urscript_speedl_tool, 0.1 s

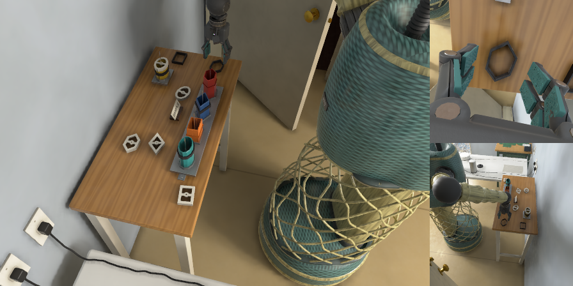R 20 897 1118, 0 100 -1, -93 0 36, 74. Base. Camera 1811, 1 80 60, 100 -1 0

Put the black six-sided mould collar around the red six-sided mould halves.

speedl(in_tool([-0.028, 0.003, 0.032, 0.00, 0.00, 0.00]), a=5)
rq_move(87)
set_base([0.000, 0.000, 0.00])
